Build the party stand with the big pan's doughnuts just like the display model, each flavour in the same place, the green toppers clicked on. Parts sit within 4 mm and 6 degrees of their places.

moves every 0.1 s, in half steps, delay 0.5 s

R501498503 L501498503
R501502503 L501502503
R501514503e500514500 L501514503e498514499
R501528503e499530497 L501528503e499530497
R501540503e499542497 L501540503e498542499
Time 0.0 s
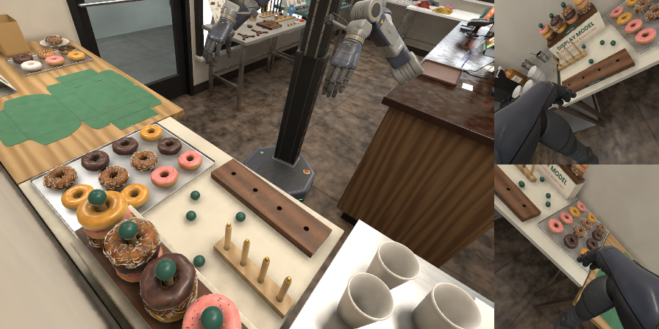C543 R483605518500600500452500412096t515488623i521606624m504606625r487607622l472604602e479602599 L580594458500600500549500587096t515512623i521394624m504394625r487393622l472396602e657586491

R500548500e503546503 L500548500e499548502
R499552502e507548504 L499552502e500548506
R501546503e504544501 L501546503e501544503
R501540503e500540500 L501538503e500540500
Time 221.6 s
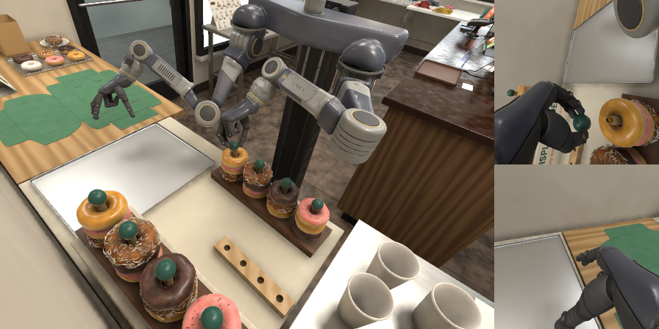C543 R396633446510587451402500479096t515488623i524606624m507607626r490541566l478539559e476632458 L501624410504593463599501515024t514474624i524436626m506435625r490457556l478458551e564576364

L502504501
L503518503
L505532504
L505534504
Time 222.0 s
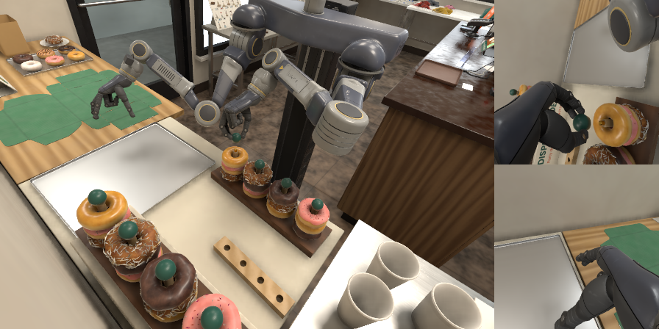C543 R396633446510587451402500479096t515488623i524606624m507607626r490541566l478539559e476632458 L503622415506593463599501517024t514474624i524436626m506435625r490457556l478458551e557575367

L503528503e501510498
L501522503e500506500
L502516501e502502501
L504512501e503502499
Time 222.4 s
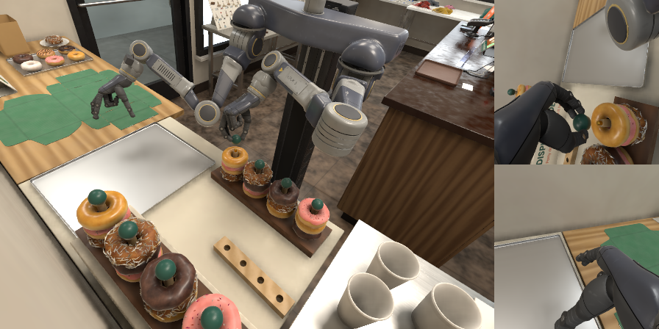C543 R396633446510587451402500479096t515488623i524606624m507607626r490541566l478539559e476632458 L503623415506593463599500517024t514474624i524436626m506435625r490457556l478458551e557576367

L502506501e503504499
Le503504499
hold
hold
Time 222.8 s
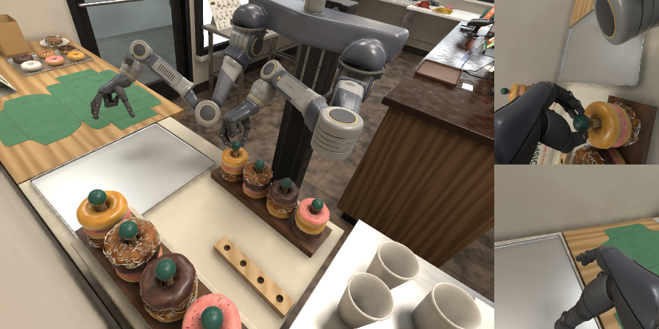C543 R396633446510587451402500479096t515488623i524606624m507607626r490541566l478539559e476632458 L503630416506593463599500517024t514474624i524436626m506435625r490457556l478458551e557579367

Lt502492499i499506499m500502500
L504500501t501497500i500502500m500501500
Lt500501500i500499500m500499500
Lt500502500i500498500m500498500
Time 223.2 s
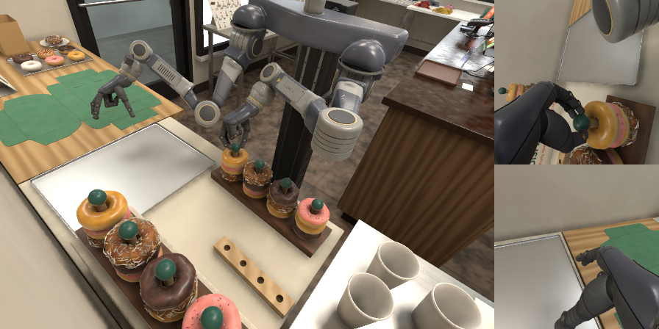C543 R396633446510587451402500479096t515488623i524606624m507607626r490541566l478539559e476632458 L503632416506593463599500517024t514474624i524436626m506435625r490457556l478458551e557579367

L502500501t500503500i500497500m500496500
Lt500504500i500496500m500495500
Lt500510500i500487499m500489500r500500503l501502503
Lt500507500r500501504l500501503
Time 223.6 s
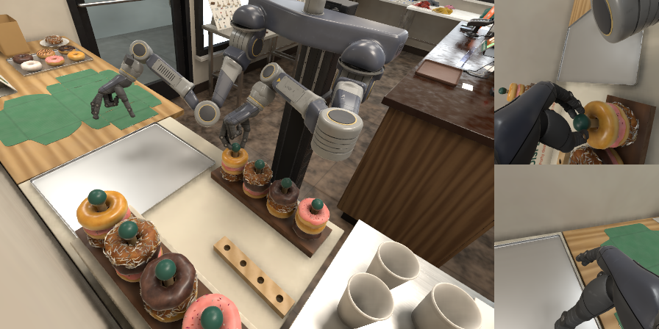C543 R396633446510587451402500479096t515488623i524606624m507607626r490541566l478539559e476632458 L503632416506593463599500517025t515475625i524435627m506435625r490457556l478458551e557579367

Lr500502507l500501504
Li500498500l500501502
Lr500499503l500500502
Lt501500500r500500502l500500502
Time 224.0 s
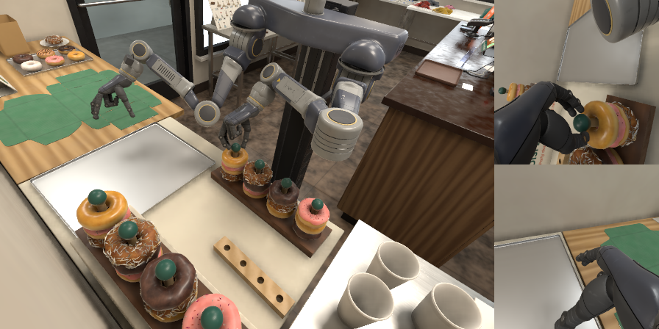C543 R396633446510587451402500479096t515488623i524606624m507607626r490541566l478539559e476632458 L503632416506593463599500517032t514478625i524432627m506431625r490457556l478458551e557579367

Lr500500502
Ll500500502
L502500501502500501500l501500501
L503500497514500502500
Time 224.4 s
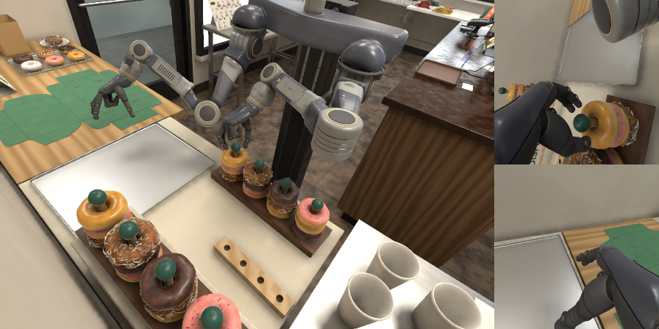C543 R396633446510587451402500479096t515488623i524606624m507607626r490541566l478539559e476632458 L503632416506593463599500517049t514485625i524421626m506421625r490459563l478460556e557579367

L504498493528500505500l501501501
L505496491534500507500
L505498491535500507500
L504498493534500507500
L502498494528500505500l500500501
L501498498518500504500
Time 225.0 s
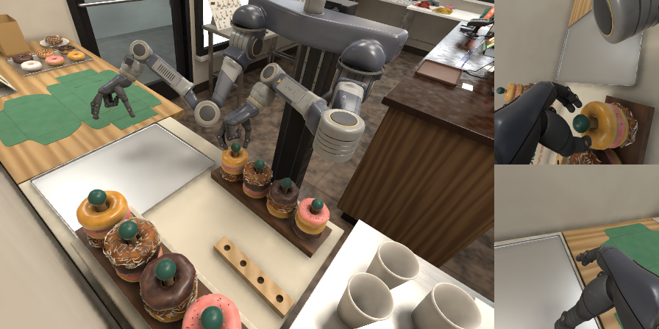C543 R396633446510587451402500479096t515488623i524606624m507607626r490541566l478539559e476632458 L503632416506593465599500517049t515485625i524421626m506421625r490459565l478460558e560581366

L500500500
hold
hold
L504498501t500495500i500505500m500504500
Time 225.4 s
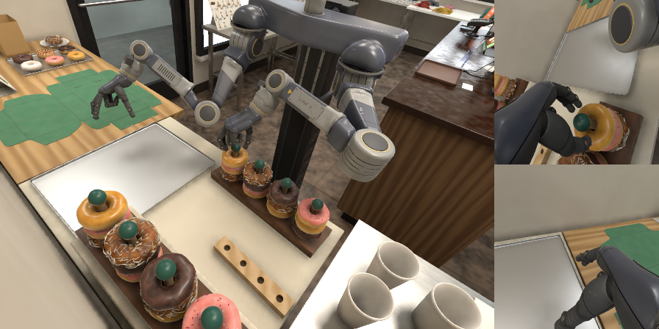C543 R396633446510587451402500479096t515488623i524606624m507607626r490541566l478539559e476632458 L503632414501600492598500517049t515485625i524421626m506421625r490459566l479461559e577589361

Lt500494500i500506500m500505500
Li500506499m500505500
L503500503t500495499i500507499m500505500
Lt500495500m500505500
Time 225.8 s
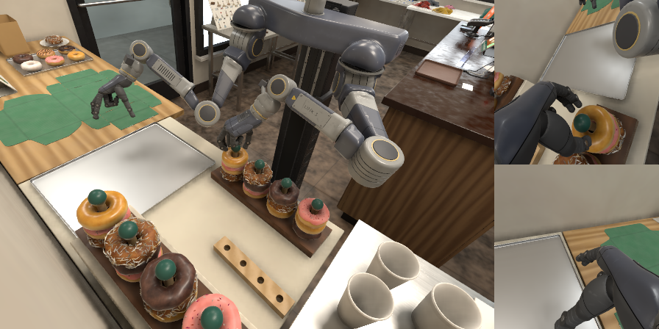C543 R396633446510587451402500479096t515488623i524606624m507607626r490541566l478539559e476632458 L503632414500600500599500517049t515485625i524421626m506421625r490459566l478461560e582592361

Lt500496500i500504500m500505500
Lt500496500i500504500m500505500
Lt500495500m500505500
Lt500498500i499504500m500505500
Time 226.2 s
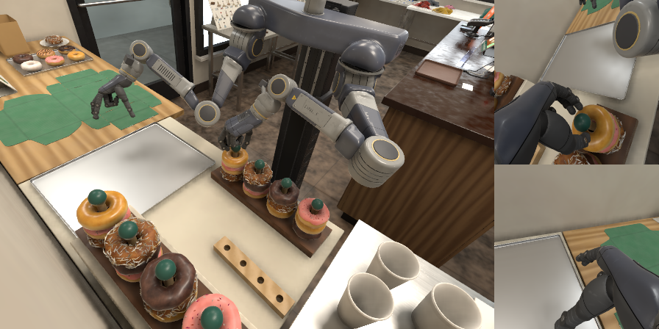C543 R396633446510587451402500479096t515488623i524606624m507607626r490541566l478539559e476632458 L503632414500600500598500517038t515480625i524428625m506427625r490459566l478461560e582592361

Li499500500m500501500
Lt500493498i499501500m500502499r500500499l501500499
Lt501489497i500503499m500503498r500500497l501500497
Lt501487497i499505499m500505498
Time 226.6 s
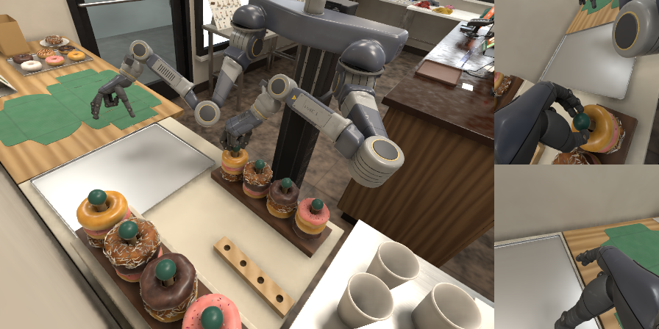C543 R396633446510587451402500479096t515488623i524606624m507607626r490541566l478539559e476632458 L503632414500600500598500517028t515475625i524433625m506432625r490459566l478461560e582592361

Lt502478493i499511497m499511496r500500497l500500497
L502498501t503467487i498517494m499516493r500500497
Li498517494m499517493l501499498
Lt503467486i497518494m499517492r500499497l501499498
L502502501l500499498
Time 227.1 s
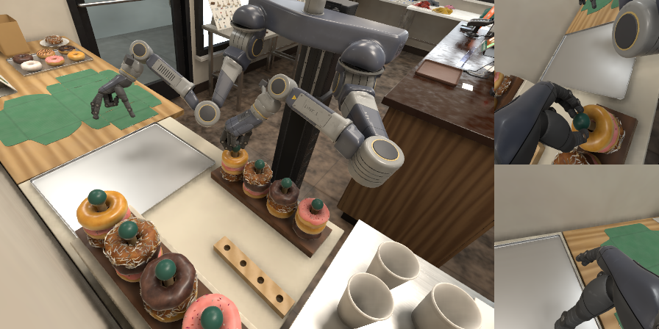C543 R396633446510587451402500479096t515488623i524606624m507607626r490541566l478539559e476632458 L503632414500600500598500517025t515473624i524433625m506434625r490459564l479461558e582592361

L504504501r500499497l500500498
L504508501e507496498
L504510501r500499498l500499498e507498498
L506514502
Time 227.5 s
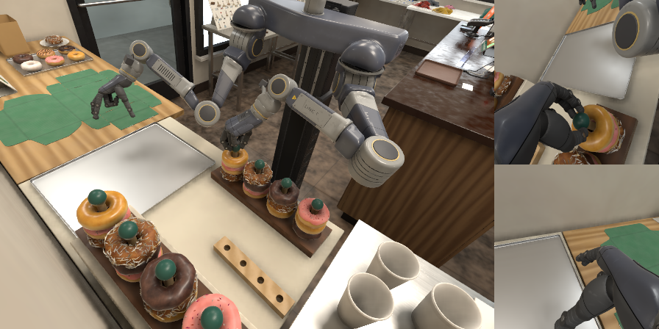C543 R396633446510587451402500479096t515488623i524606624m507607626r490541566l478539559e476632458 L503632414500600500598500517022t515472624i524434625m506435625r490460561l479460555e582592361

L504518501
L504518499
L504518499
hold
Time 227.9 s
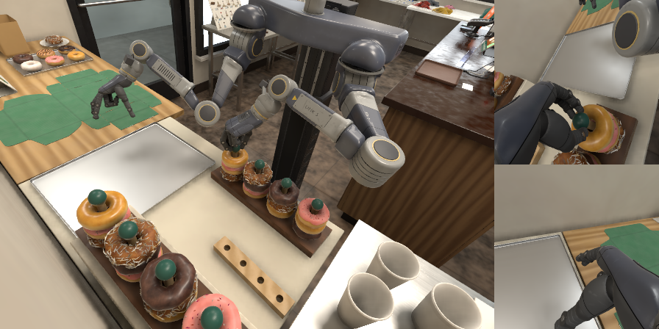C543 R396633446510587451402500479096t515488623i524606624m507607626r490541566l478539559e476632458 L503632414499600500599501517022t515471624i524434625m505435625r490458558l479459553e583592361

hold
L504508501t503472490i498514496m501513496r500499499l500500499
L502500501t502477493i498512497m501511497
L500490500t502480494i499510497m501509497
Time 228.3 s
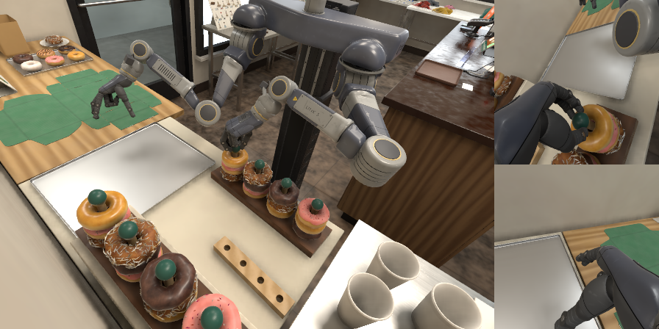C543 R396633446510587451402500479096t515488623i524606624m507607626r490541566l478539559e476632458 L503633414498600500598502517022t515471624i524434625m505435624r490458557l478458551e583592361

L501482503t501483495i499509498m501509497
L503480503t501484496i499508498m500508497
L503484503t501485496
Lt501486496i499507498m500507497
Li499506498
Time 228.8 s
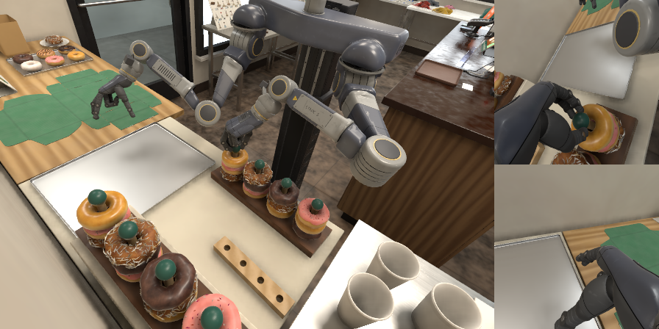C543 R396633446510587451402500479096t515488623i524606624m507607626r490541566l478539559e476632458 L503632414499600500598501517022t516472624i524434625m505435625r490457556l478458551e583592361

Lt501487497m500506498
L502498501
L502500501
L502510501t501488497
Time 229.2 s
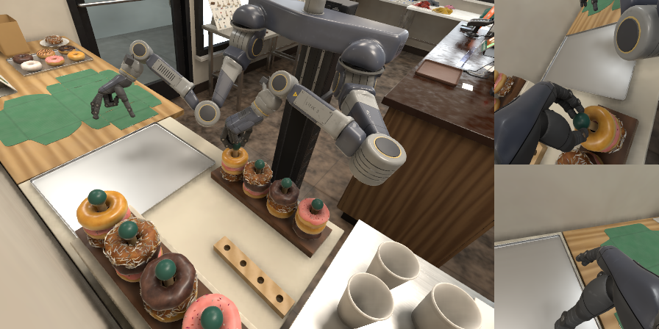C543 R396633446510587451402500479096t515488623i524606624m507607626r490541566l478539559e476632458 L504629414500600500598500517023t515472624i524434625m506435625r490457556l478458551e582590361

L501518503
L501516503
L502510501
L502506501
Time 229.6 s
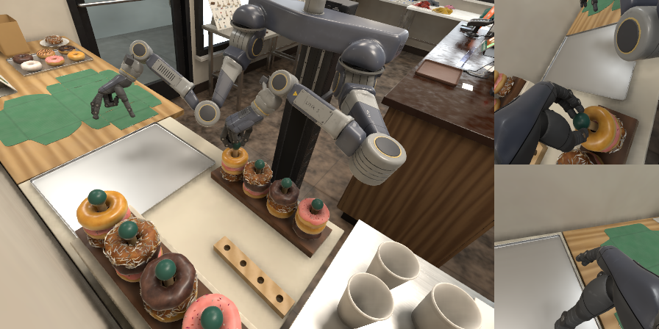C543 R396633446510587451402500479096t515488623i524606624m507607626r490541566l478539559e476632458 L503629414500600500598500517024t515473624i524434625m506435625r490457556l478458551e582590361

hold
hold
L502502501t501494499i499503500m500503499
L502504501t500501500i500501500m500501500
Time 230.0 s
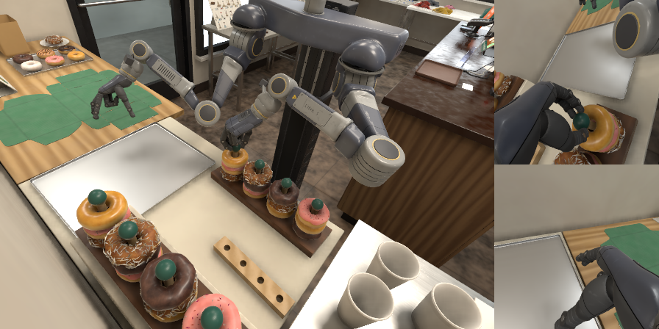C543 R396633446510587451402500479096t515488623i524606624m507607626r490541566l478539559e476632458 L503632414500600500598500517024t515473624i524434625m506435625r490457556l478458551e582592361

Lt500502500i500499500m500498500
L502500501t500502500i500497500m500497500
L502480501t500503500i500496500m500496500
L506460502t500507500i500492500m500492500r500501502l500501501e497470497
L519442500t500511500i500490500m500489500r500503503l501502505
L537434497t500508500r500502506l501501504
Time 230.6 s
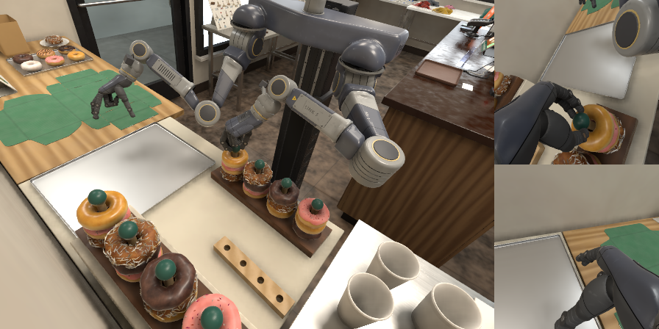C543 R396633446510587451402500479096t515488623i524606624m507607626r490541566l478539559e476632458 L503632414500600500598500517025t516474625i524433625m506434625r490457556l478458551e583593361

L559438492i499496500r500501504l501502504
L578448487l500501504
L589456484m501499500r500500502l500501504
L593464486r500500502l500499503e601504518
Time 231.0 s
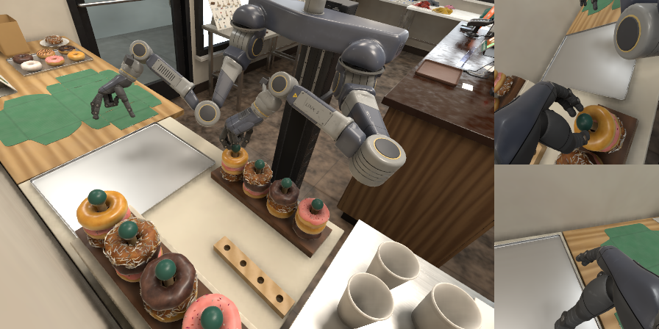C543 R396633446510587451402500479096t515488623i524606624m507607626r490541566l478539559e476632458 L504629414500600500598500517035t515478625i524428625m506429625r490457556l478459551e582590361

L586470488r500500502l501500502
L573476490r500500502
L553484492r500500502
L535490496r500500502
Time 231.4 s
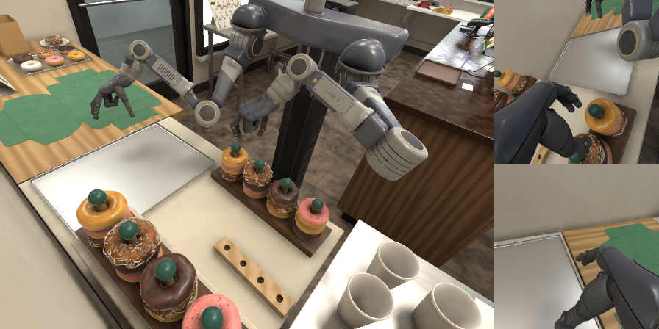C543 R396633446510587451402500479096t515488623i524606624m507607626r490541566l478539559e476632458 L515616412499600500598501517050t515486625i524421625m506421625r490460562l479461556e593585360

L517494499
hold
hold
hold
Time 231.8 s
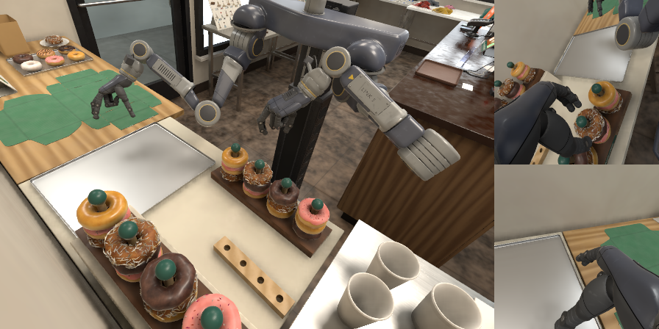C543 R396633446510587451402500479096t515488623i524606624m507607626r490541566l478539559e476632458 L533609409499600499598501517051t515486625i523421625m507420625r490460564l479461560e614588365

hold
hold
hold
hold
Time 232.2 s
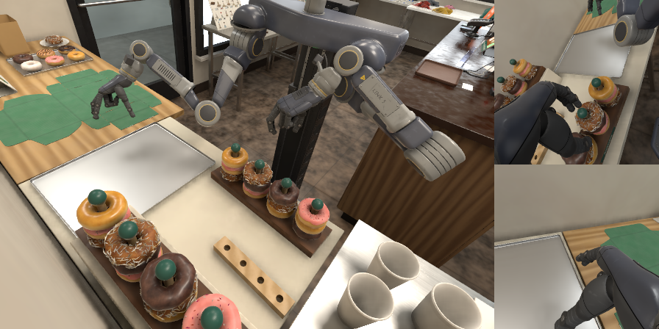C543 R396633446510587451402500479096t515488623i524606624m507607626r490541566l478539559e476632458 L538608408499600500598501517051t515486625i523421625m507420625r490460566l479461560e619590367

hold
hold
hold
hold
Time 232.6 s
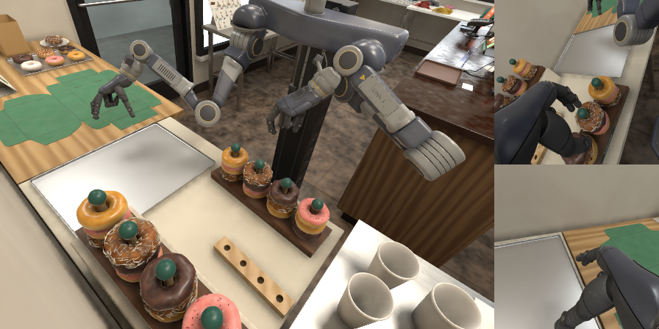C543 R396633446510587451402500479096t515488623i524606624m507607626r490541566l478539559e476632458 L538608408500600500598500517051t515486625i523421625m507420625r490460566l479461560e618590367

hold
hold
hold
hold
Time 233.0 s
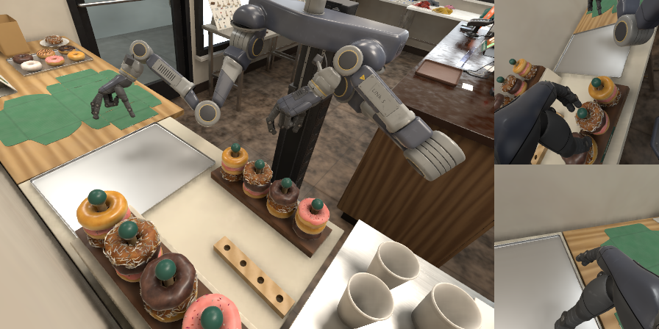C543 R396633446510587451402500479096t515488623i524606624m507607626r490541566l478539559e476632458 L538608408500600500598500517051t515486625i523421625m507420625r490460566l479461560e618590367

done
